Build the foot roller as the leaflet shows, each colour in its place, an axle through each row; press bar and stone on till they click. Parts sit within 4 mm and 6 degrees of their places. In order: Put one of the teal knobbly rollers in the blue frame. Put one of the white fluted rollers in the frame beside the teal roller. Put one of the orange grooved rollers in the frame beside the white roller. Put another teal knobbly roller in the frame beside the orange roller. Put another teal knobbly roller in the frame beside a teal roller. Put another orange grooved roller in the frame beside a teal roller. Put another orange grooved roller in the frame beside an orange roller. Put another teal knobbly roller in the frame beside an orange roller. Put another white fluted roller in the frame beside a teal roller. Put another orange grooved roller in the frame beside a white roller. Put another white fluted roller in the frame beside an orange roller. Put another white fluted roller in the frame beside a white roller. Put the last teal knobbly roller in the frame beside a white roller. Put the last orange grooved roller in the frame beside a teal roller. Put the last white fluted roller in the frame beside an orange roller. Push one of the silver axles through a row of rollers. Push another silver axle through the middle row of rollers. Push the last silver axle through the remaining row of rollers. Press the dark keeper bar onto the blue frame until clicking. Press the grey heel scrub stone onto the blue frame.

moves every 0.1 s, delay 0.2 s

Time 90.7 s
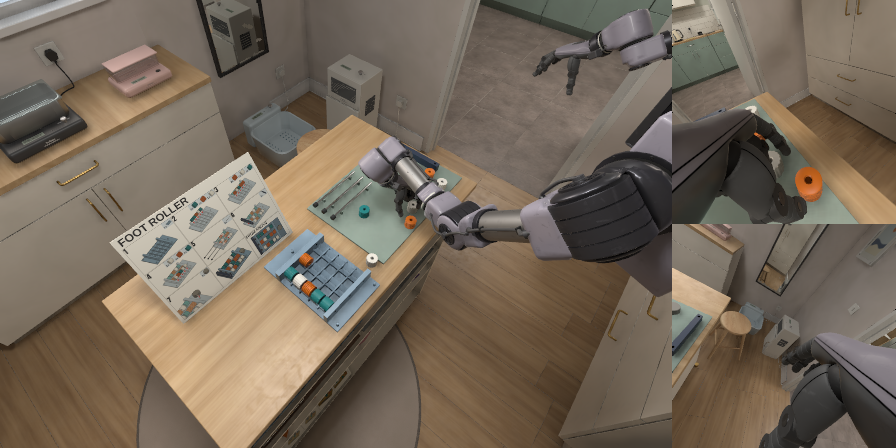C555 R665660496500600500450500586096t515488623i526605624m505606625r484606622l460602603e741573439 L560732428518593467419495442033t515487625i523421626m505457574r489460566l473462559e574671368

L502517497
L500509500
hold
hold
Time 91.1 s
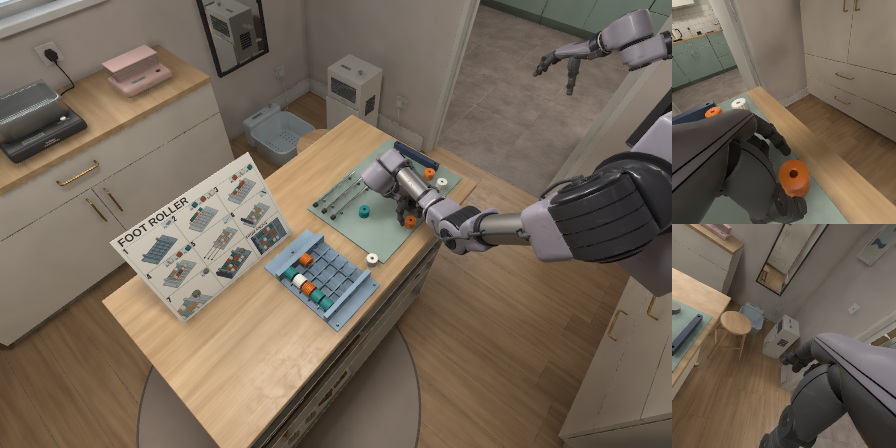C555 R665660496500600500450500586096t515488623i526605624m505606625r484606622l460602603e741573439 L561739426518593467419495442033t515487625i523421626m505457574r489460566l473462559e573671368

hold
Lt500498500i500502500
Lt500495500i500505500
Lt500492500i499508500
Lt500490500i499510500
Lt500498500i500503500
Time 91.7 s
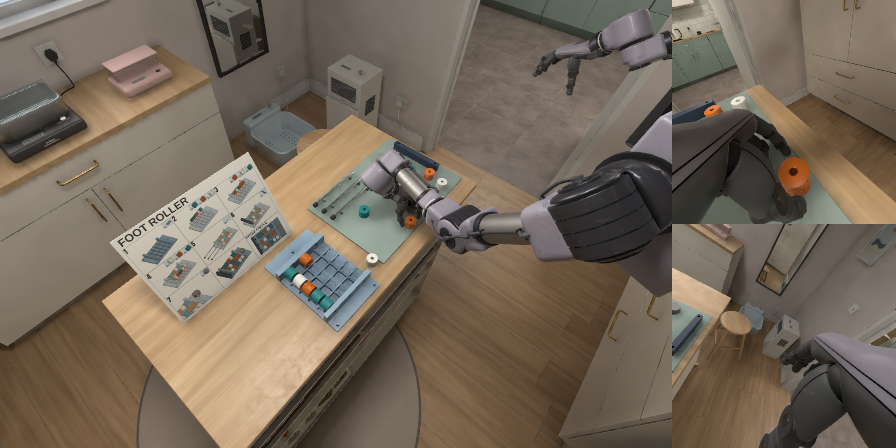C555 R665660496500600500450500586096t515488623i526605624m505606625r484606622l460602603e741573439 L561740426518593467419495442029t515484625i523424626m505457574r489460566l473462559e574671368

Lt500493499i499507499m500500498r500500498l500500499
Lt500498499i500503499m500499500r500501500l500500501
Lt500494499i499507499m500500499r500500499l500500499
Lt501490498i499511497m500500497r500500497l500500497
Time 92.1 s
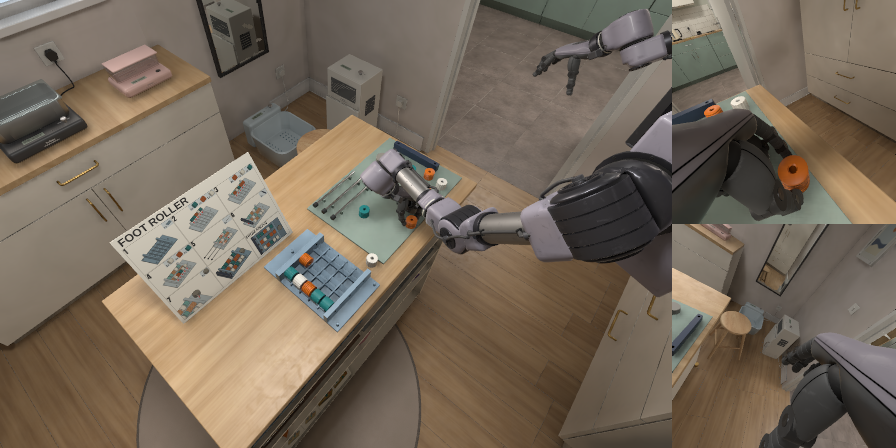C555 R665660496500600500450500586096t515488623i526605624m505606625r484606622l460602603e741573439 L561740426518593467419495442019t515478624i522431626m505456573r489460565l473462559e574671368

Lt501489498l500500497
Lt502488498i499511497m500500497r500500497l500500498
Lm500500497r500500497l500500498
Lm500500497l500500498
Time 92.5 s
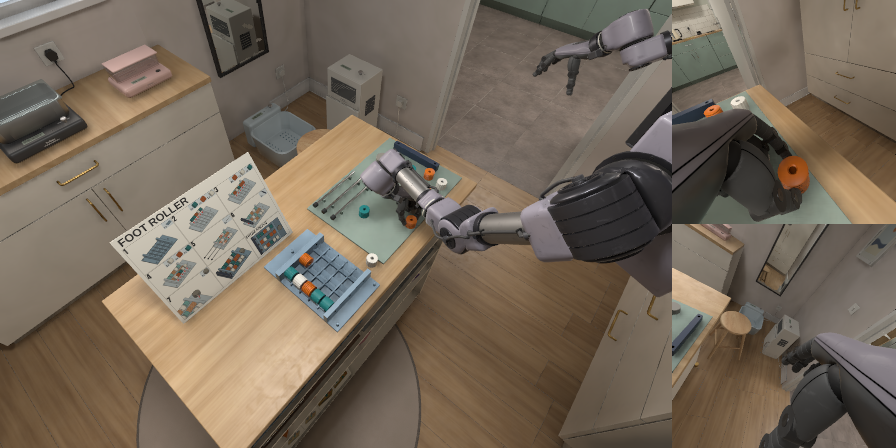C555 R665660496500600500450500586096t515488623i526605624m505606625r484606622l460602603e741573439 L561740426518593467419495442018t514477624i522433625m505456570r489460562l473462557e574671368

Lm500500497r500499497l500500498
Lm500500497r500499497l500499498
hold
L500495500m500500497r500499498l500499498
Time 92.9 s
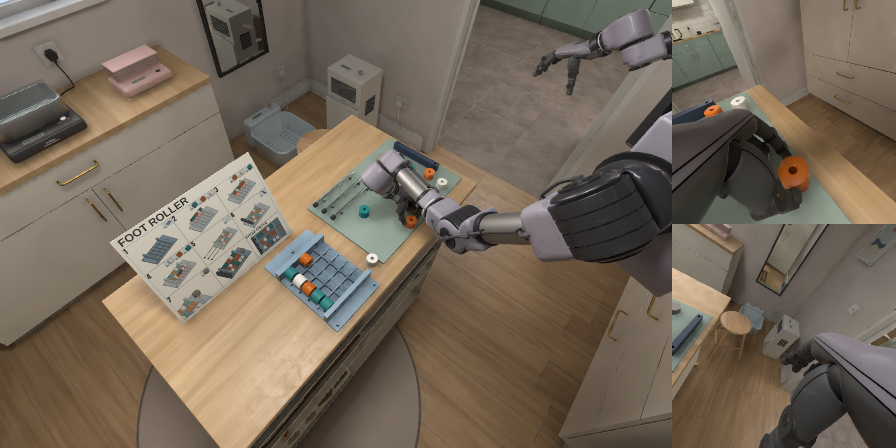C555 R665660496500600500450500586096t515488623i526605624m505606625r484606622l460602603e741573439 L561739426518593467419495442018t514477624i522433625m505456567r488459559l473462554e574671368

L497489499502500501500
L485485496509499504500
L471486491517500508500m500499499r500499499l500499499
L461488487522500512500
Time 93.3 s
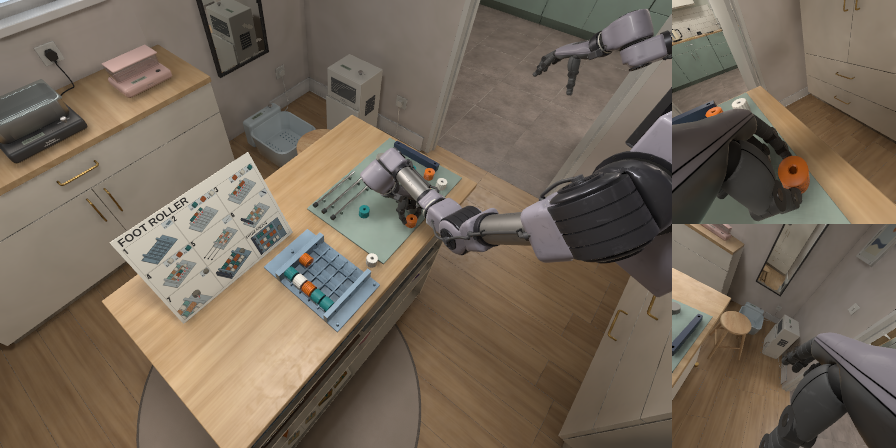C555 R665660496500600500450500586096t515488623i526605624m505606625r484606622l460602603e741573439 L560737426517594469419495442018t514477624i522433625m505456563r488458556l473461552e574673364

L456490486525500513500
L452494486527500514500
L451498486526500514500
L455502487525500513500
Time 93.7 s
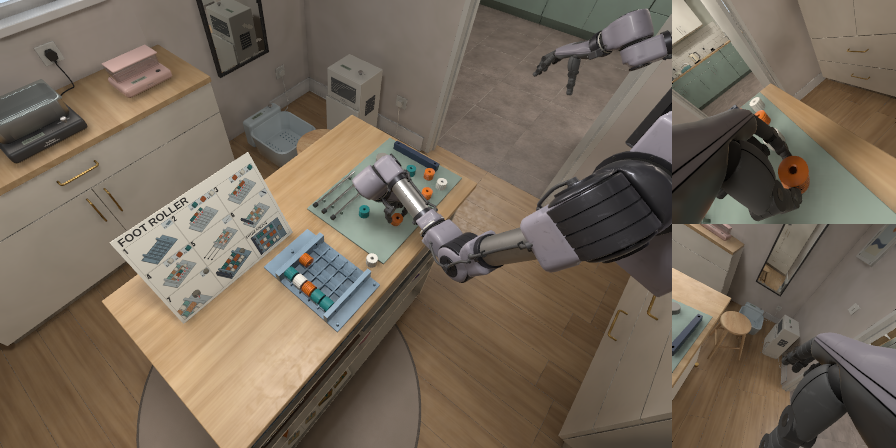C555 R664660496500600500450500586096t515488623i526605624m505606625r484606622l460602603e741573439 L540732422498600506419501441018t514477624i522433625m505455563r488457556l472460551e569680345

L458504488524500512500
L463505489521500511500
L470505492517499509500
L482509495510499505500
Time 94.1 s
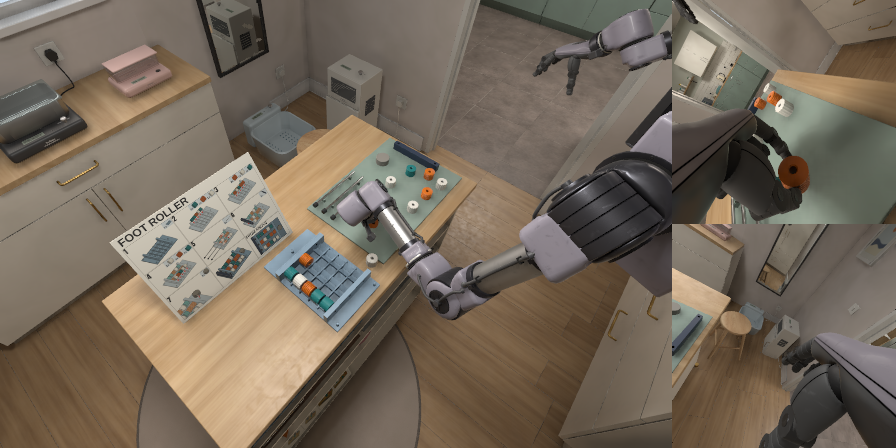C555 R664660496500600500450500586096t515488623i526605624m505606625r484606622l460602603e741573439 L524732418483593534419506442018t515477624i522433625m505455563r488457556l472460551e560680327

L494513497504500502500
L501513496
L504510493499500500500
L504508491495500497500
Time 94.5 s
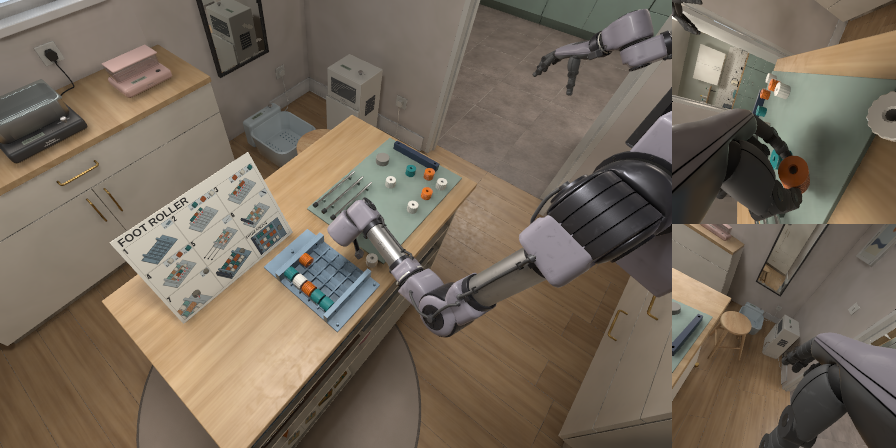C555 R665660496500600500450500586096t515488623i526605624m505606625r484606622l460602603e741573439 L518737417477586545418508443018t514477624i522433625m505455563r488457556l472460551e558680323

L504508493489500494500
L501504499483500491500
L499503502479500489500t504488497
L497502504477500488500
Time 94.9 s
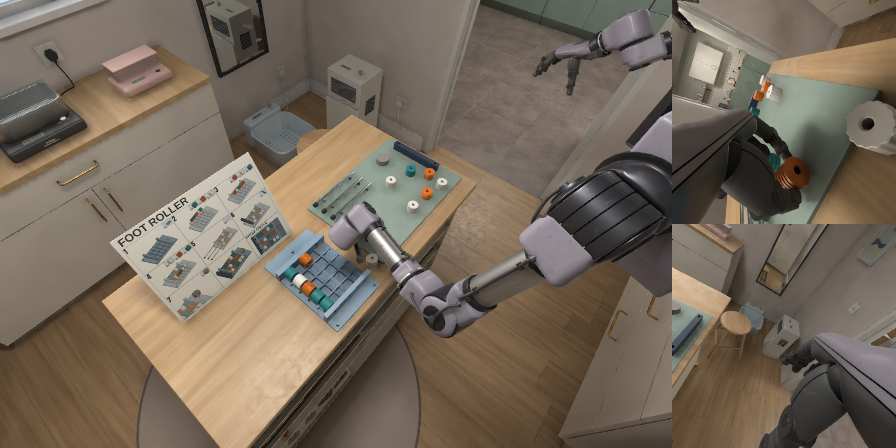C555 R664660496500600500450500586096t515488623i526605624m505606625r484606622l460602603e741573439 L520739414481591536419507442018t513477624i522432625m505455563r488457556l472460551e558679327

L498501505476500488500
L498501505475500488500
L499500504477500489500
L499492502485500493500
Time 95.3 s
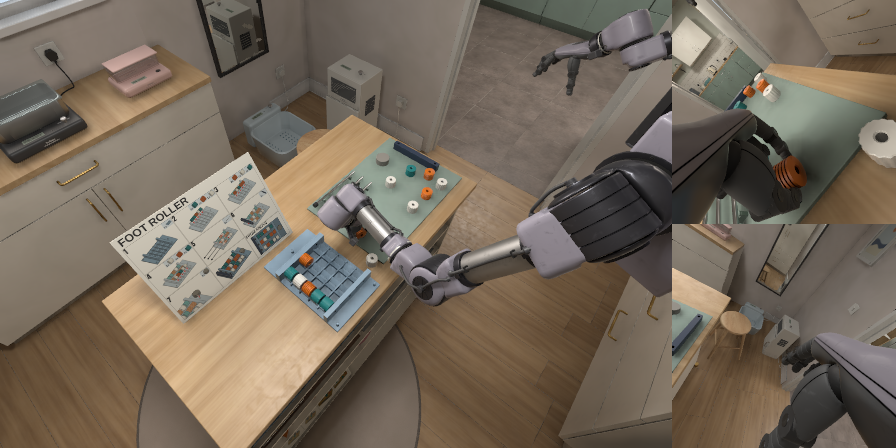C555 R664660496500600500450500586096t515488623i526605624m505606625r484606622l460602603e741573439 L519740414498600506419502441018t515477624i522432625m505455563r488457556l472460551e552673347

L499486499
L491483490502497502500
L483482483506494505500
L475481474509492507500
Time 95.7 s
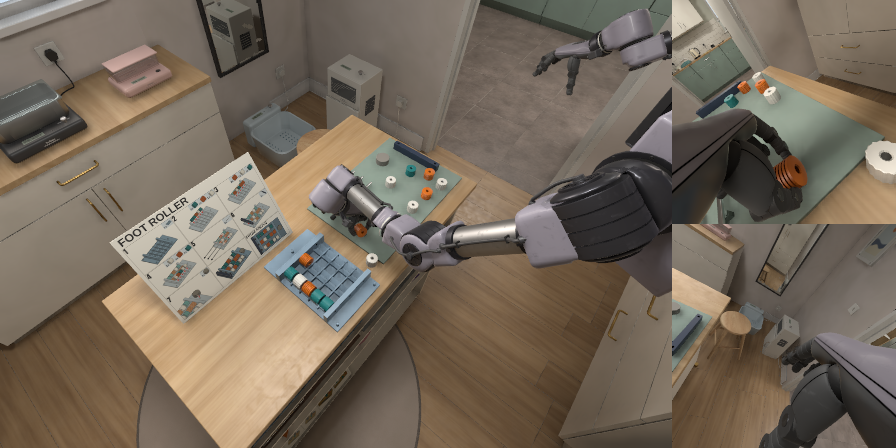C555 R665660496500600500450500586096t515488623i526605624m505606625r484606622l460602603e741573439 L519736414506599488420498441018t515477624i522432625m505455563r488457556l472460551e549670352

L472482470510491507500
L467486465511490508500
L465492463511490508500
L466498464511490508500
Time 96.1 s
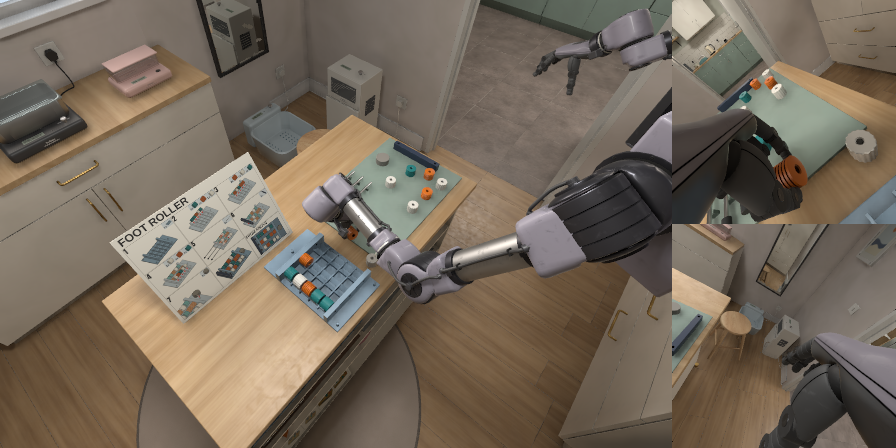C555 R665660496500600500450500586096t515488623i526605624m505606625r484606622l460602603e741573439 L506728402495600503429498430018t515477624i522432625m505455563r488457556l472460551e544673328

L468502466511491508500
L472506470510492507500
L475507474509492506500
L478507478507493505500
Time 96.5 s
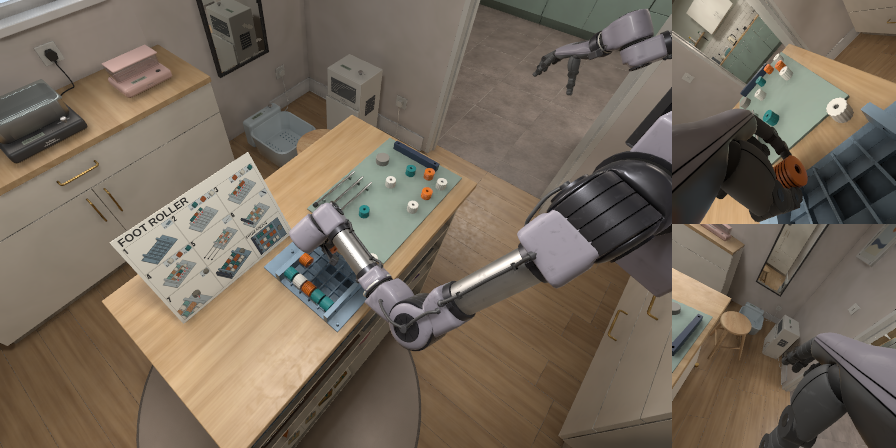C555 R664660496500600500450500586096t515488623i526605624m505606625r484606622l460602603e742573439 L494728389484598514437501422018t515477624i522432625m505455563r488457556l472460551e538667306

L481507481506495505500
L489505489504497503500
hold
L500500500
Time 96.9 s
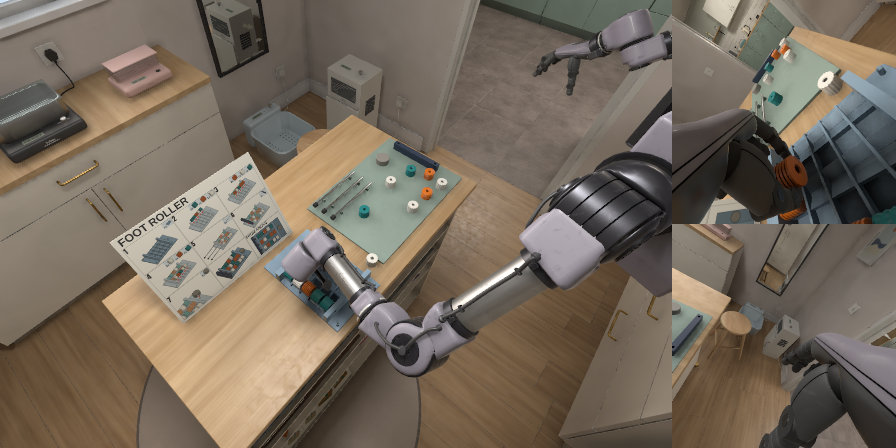C555 R664660496500600500450500586096t515488623i526605624m505606625r484606622l460602603e741573439 L485731381476595522444505417018t515477624i522432625m505455563r488457556l472460551e536662298

hold
L500501500500500501500t501489498
L501508499504501505500
L502515498508501509500
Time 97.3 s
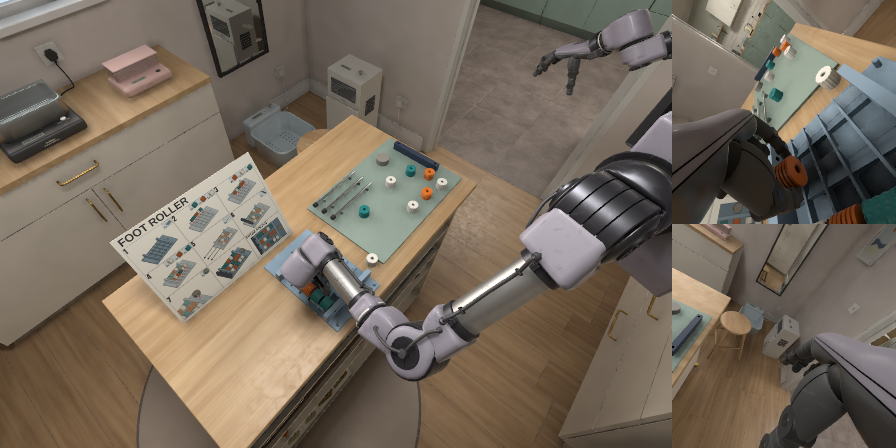C555 R665660496500600500450500586096t515488623i526605624m505606625r484606622l460602603e741573439 L485731381476594522445505417018t515477624i522432625m505455563r488457556l472460551e536662297

L502516496507500508500
L501510498504500504500
L501505498
L503502498499500498500
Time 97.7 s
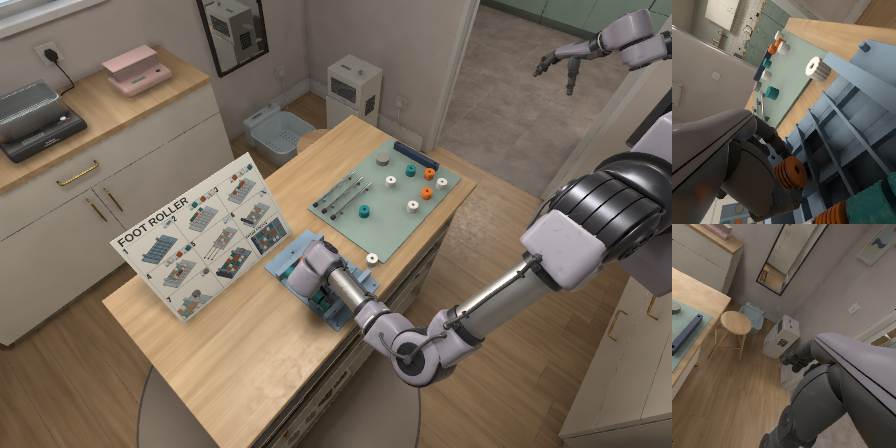C555 R665660496500600500450500586096t515488623i526605624m505606625r484606622l460602603e741573439 L485736380467589530444507418018t515477624i522432625m505455563r488457556l472460551e539664295

L501500499494500493500
L497499503489500489500
L496501504488500487500
L496503504489500489500
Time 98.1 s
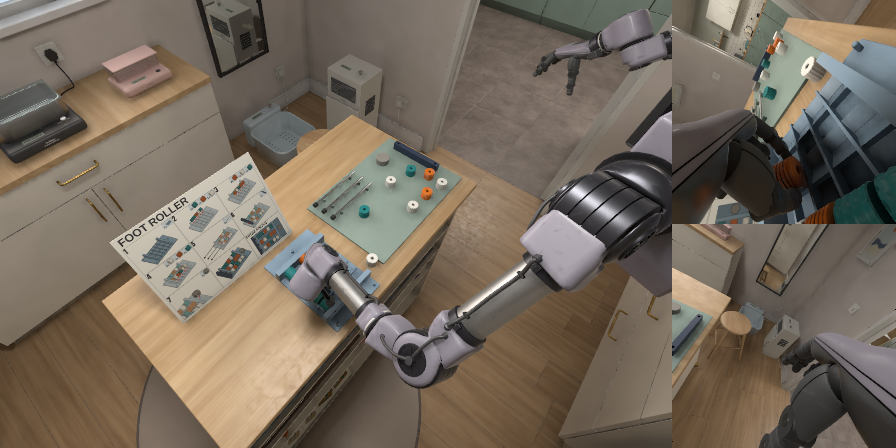C555 R665660496500600500450500586096t515488623i526605624m505606625r484606622l460602603e741573439 L486737380472592526444506418018t514477624i522432625m505455563r488457556l472460551e538664299

L497503502493500492500
L498503502496500496500
L499502501
hold
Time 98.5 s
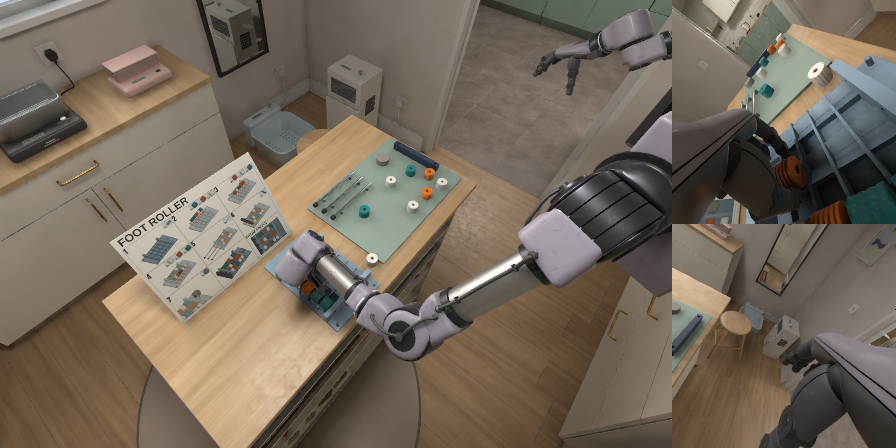C555 R665660496500600500450500586096t515488623i526605624m505606625r484606622l460602603e741573439 L485738381486598514444504417018t514477624i522432625m505455563r488457556l472460551e536665309

hold
hold
Lt502494499i500506499
Lt500499500i500501500
Lt500501500i500499500
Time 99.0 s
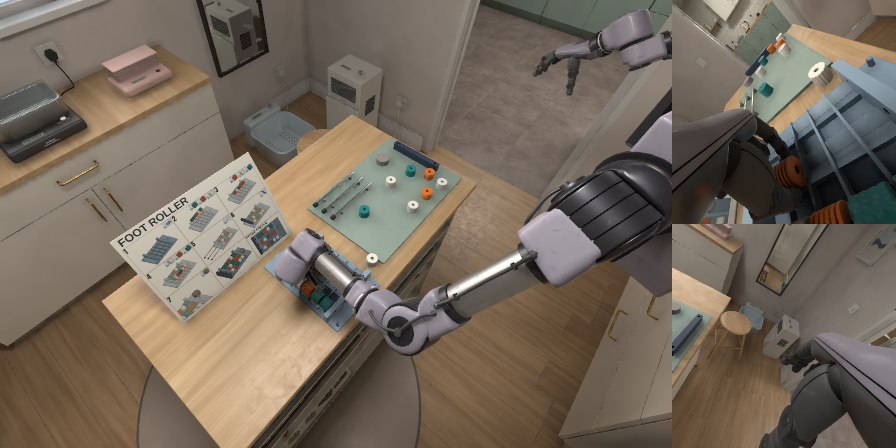C555 R665660496500600500450500586096t515488623i526605624m505606625r484606622l460602603e741573439 L485738381486598513444503417018t514477624i522432625m505455563r488457556l472460551e536666310

hold
Lt500501500i500499500
Lt500501500
Lt500505500i500495500m500500501
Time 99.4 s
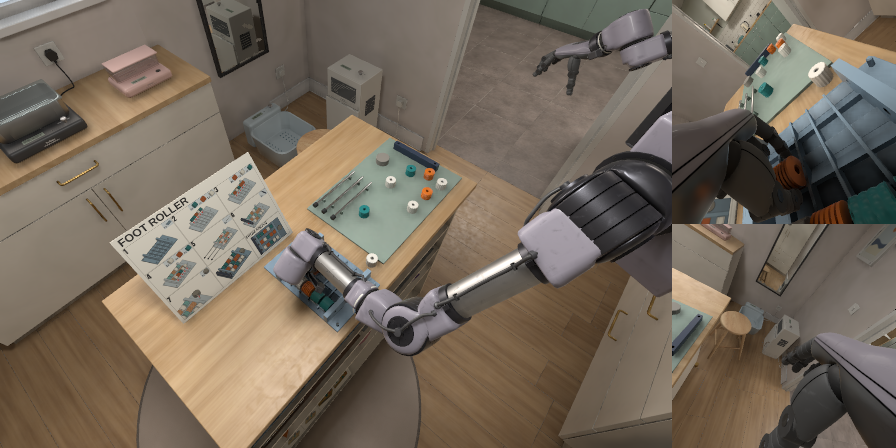C555 R665660496500600500450500586096t515488623i526605624m505606625r484606622l460602603e741573439 L485738381486598513444503417021t514479624i523430626m505455563r488457556l472460551e536666310

Lt500508500i501491500m500501505r500502505l500501504
Lm500501506r500503506
Lm500500506r500502508l500501505
Lm500500506l500501504
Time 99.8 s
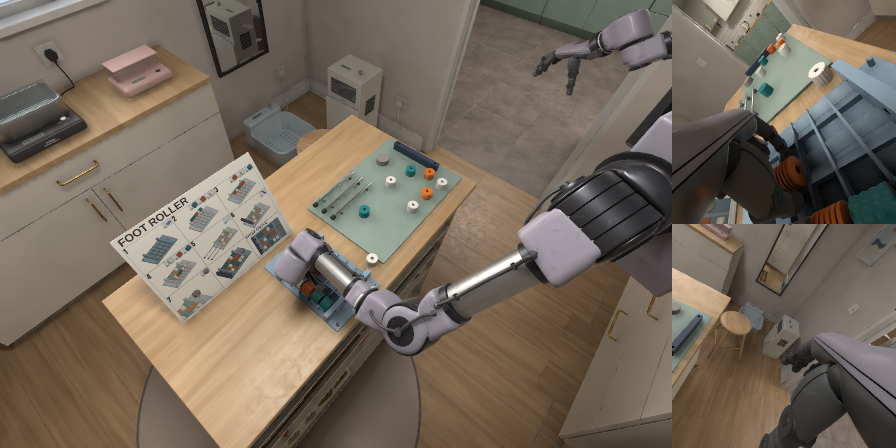C555 R665660496500600500450500586096t515488623i526605624m505606625r484606622l460602603e741573439 L485738381486598513444503417030t514484624i523423626m505456566r488459558l473461553e536666309

Lt501500500m500500505r500500504l500501504
hold
Lm500500502
L501493502
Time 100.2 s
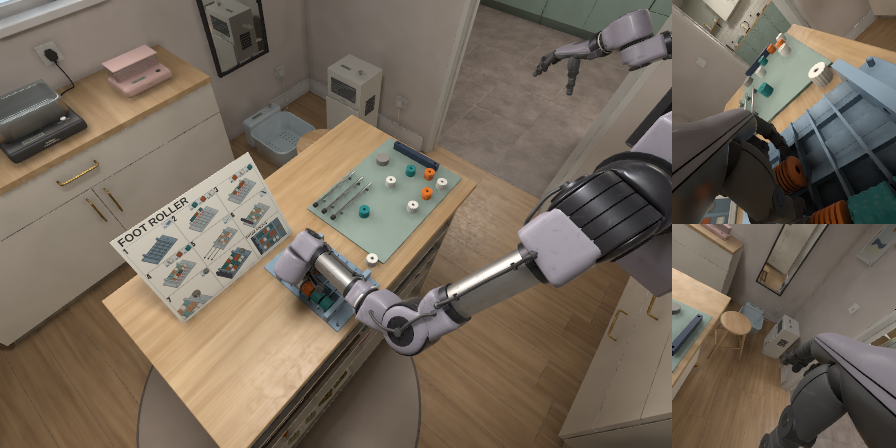C555 R665660496500600500450500586096t515488623i526605624m505606625r484606622l460602603e741573439 L485738381486598513444503417033t515487624i523421626m505456573r489460565l473462559e536666309

L503480505500500499500
L507474515498498496500
L515478529495495492500
L523487544493492489500
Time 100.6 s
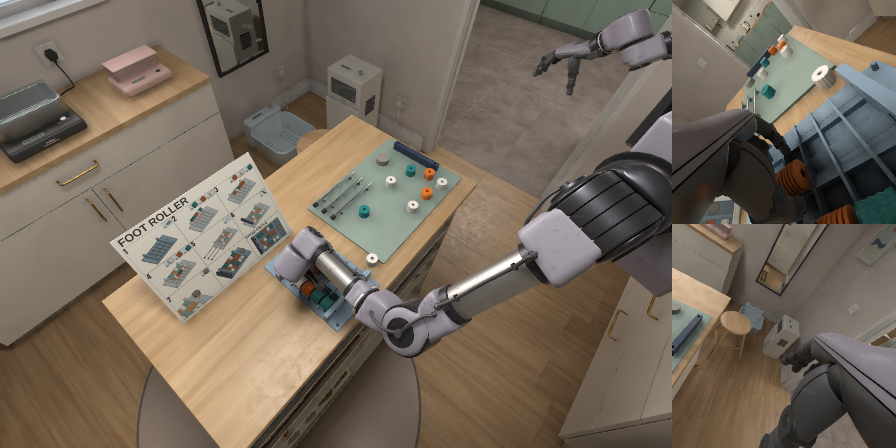C555 R665660496500600500450500586096t515488623i526605624m505606625r484606622l460602603e741573439 L486733382487598513445503417033t515487624i523421626m505456574r489460566l473462559e535665308

L527494553492491487500
L528498557491490486500
L529499558490490485500
L529499557490490486500
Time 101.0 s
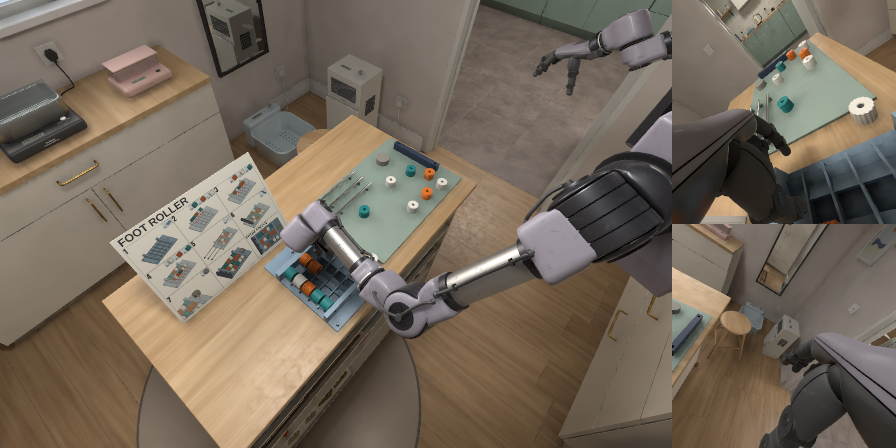C555 R665660496500600500450500586096t515488623i526605624m505606625r484606622l460602603e741573439 L495729400502600502455503411033t515486624i523421626m505456574r489460566l473462559e540670329

L527499553491491487500
L524500547493492489500
L521500542494493490500
L519500536495495492500
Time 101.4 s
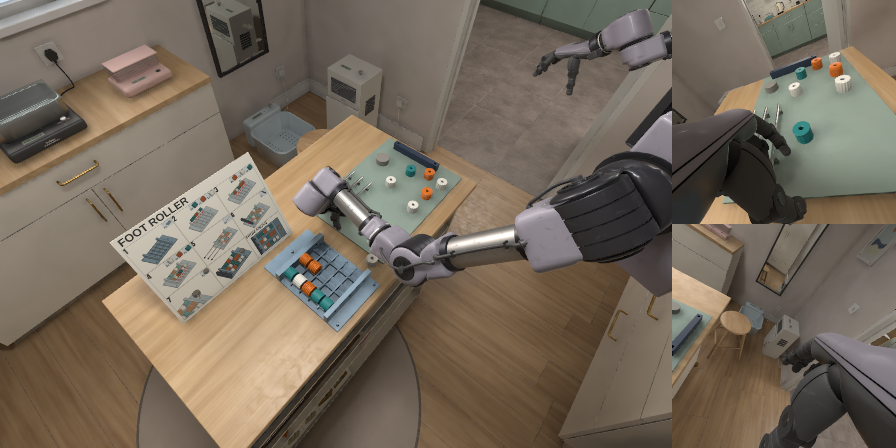C555 R665660496500600500450500586096t515488623i526605624m505606625r484606622l460602603e741573439 L508728423523597491468498405033t515486624i523421626m505456574r489460566l473462559e544666354

L516500531496496494500
L511500521498497497500
L505500511
hold
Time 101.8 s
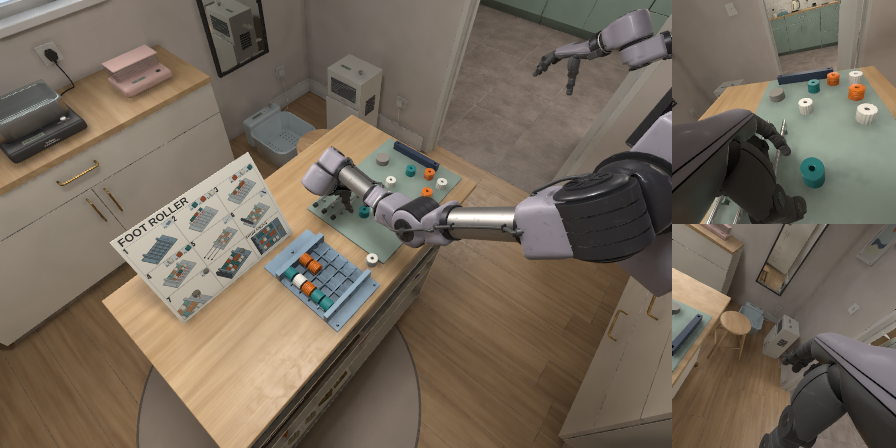C555 R665660496500600500450500586096t515488623i526605624m505606625r484606622l460602603e741573439 L516728437535593486475495403033t515486624i523421626m505456574r489460566l473462559e545657369

L500500499500500500500
L500500500
hold
hold
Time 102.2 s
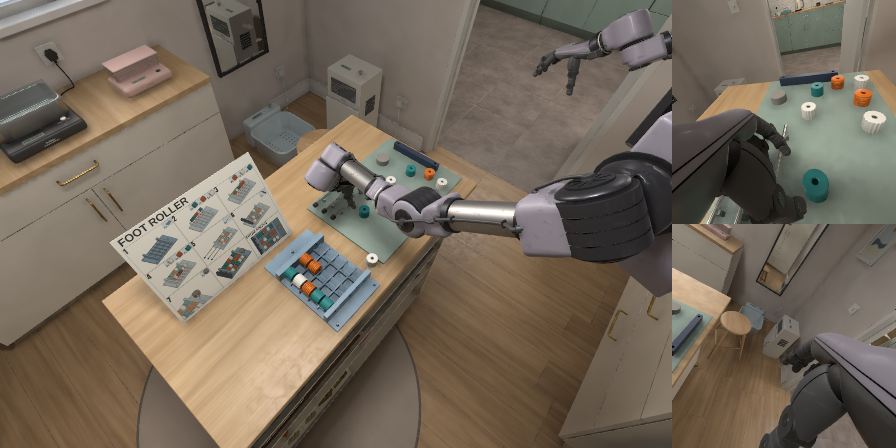C555 R665660496500600500450500586096t515488623i526605624m505606625r484606622l460602603e741573439 L516728438535593486475495403033t515486624i523421626m505456574r489460566l473462559e545657369

hold
L507506497
L514514494
L516520493499501500500
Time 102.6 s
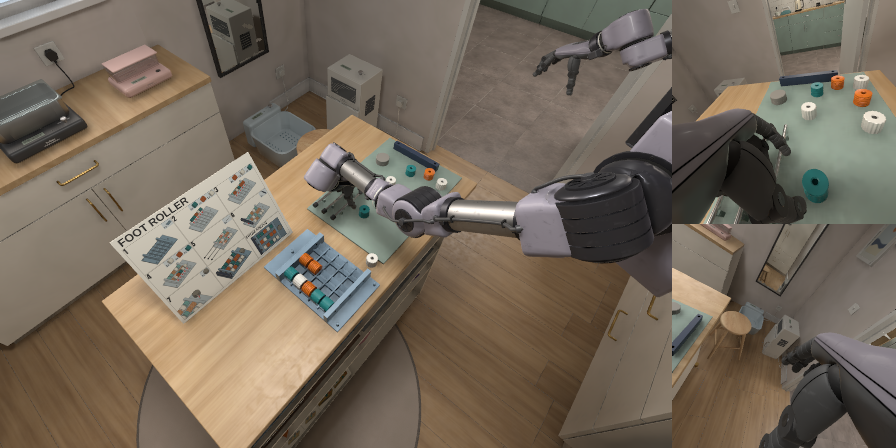C555 R664660496500600500450500586096t515488623i526605624m505606625r484606622l460602603e741573439 L517729438535593486475495403033t515486624i523421626m505456574r489460566l473462559e546658369

L511520496
L505518499
L503517498
L500509500
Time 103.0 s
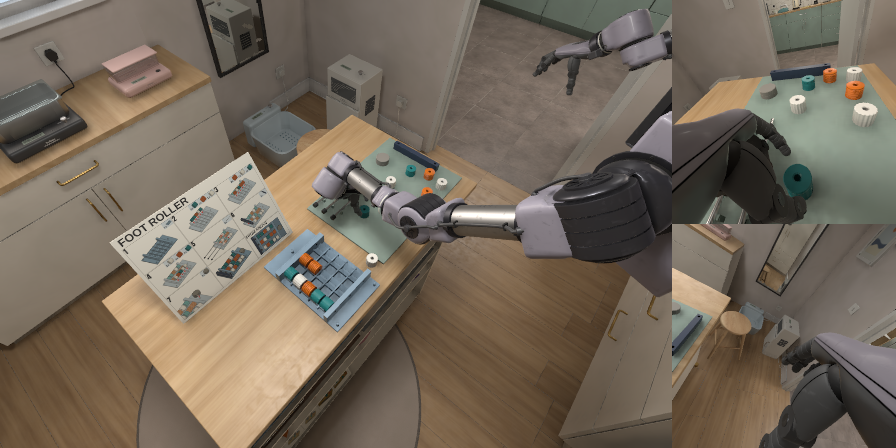C555 R665660496500600500450500586096t515488623i526605624m505606625r484606622l460602603e741573439 L522737436535593485474494403033t515486624i523421626m505456574r489460566l473462559e549660368

hold
hold
hold
Lt500498500i500502500
Lt500495500i500505500
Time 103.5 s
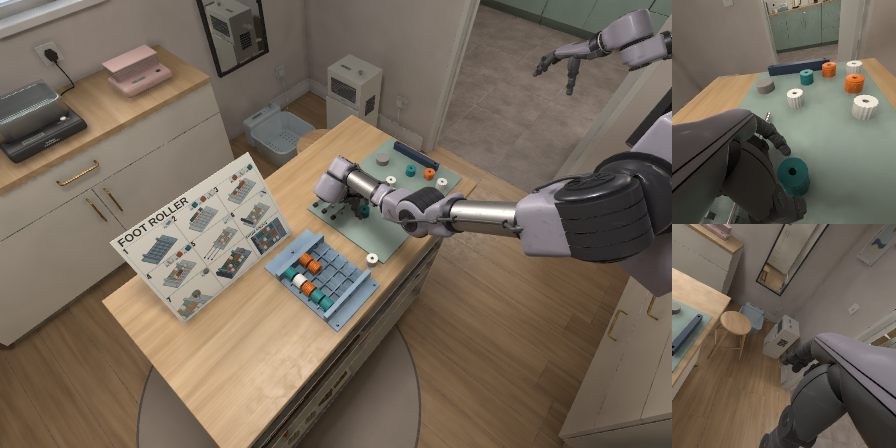C555 R665660496500600500450500586096t515488623i526605624m505606625r484606622l460602603e741573439 L522739436535593485475494403032t515486624i523421626m505456574r489460566l473462559e548658370

Lt500492500i499508500
Lt500490500i499510500
Lt500495500i500505500
Lt500497500i500504500
Lt500499500i500504499
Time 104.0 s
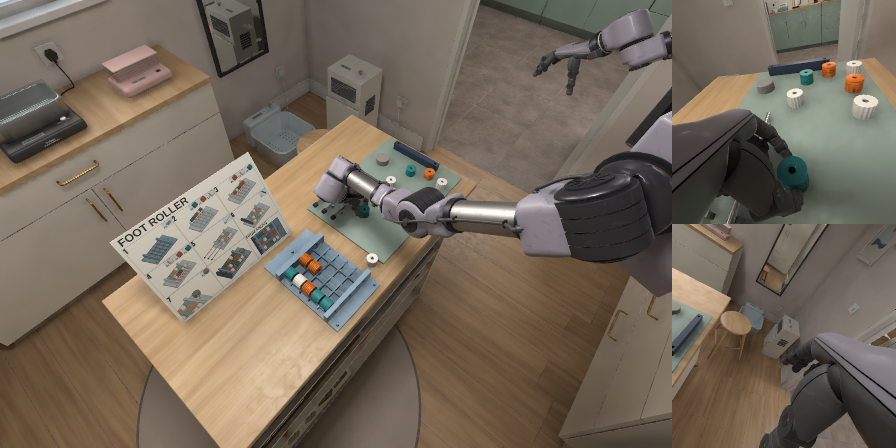C555 R665660496500600500450500586096t515488623i526605624m505606625r484606622l460602603e741573439 L522739436535593485475494403020t515478624i523430626m505456574r489460566l473462559e548658370

Lt500495499i499508498m500500498r500500499l500500499
Lt501490498i499511497m500500497r500500497l500500497
Lt501489497m500500497
Lt501488497i499511497m500500497r500500497l500500498
Lt502489498m500500497r500500497l500500498
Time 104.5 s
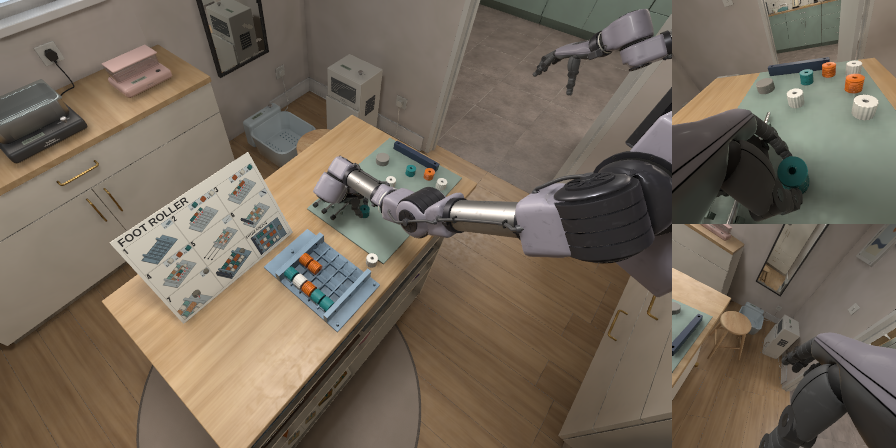C555 R665660496500600500450500586096t515488623i526605624m505606625r484606622l460602603e741573439 L522739436535593485475494403018t515477624i522432625m505456572r489460564l473462557e548658370

Lm500500497l500500498
Lm500500497r500500497l500500498
hold
Lm500500497r500499497l500499498
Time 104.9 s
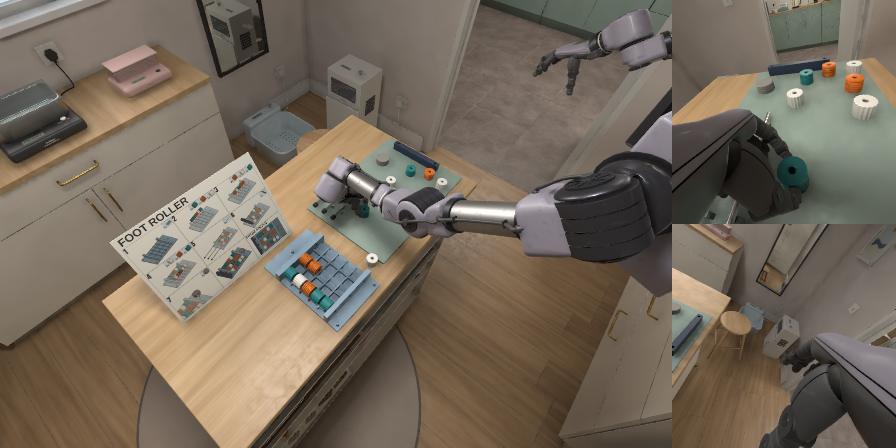C555 R665660496500600500450500586096t515488623i526605624m505606625r484606622l460602603e741573439 L522739436535593485475494403018t514477624i522432625m505456568r489460560l473462555e548658370

L500495500
L500490499501500501500m500500497r500499498l500499498
L500488494503500506500
L500490488505500512500
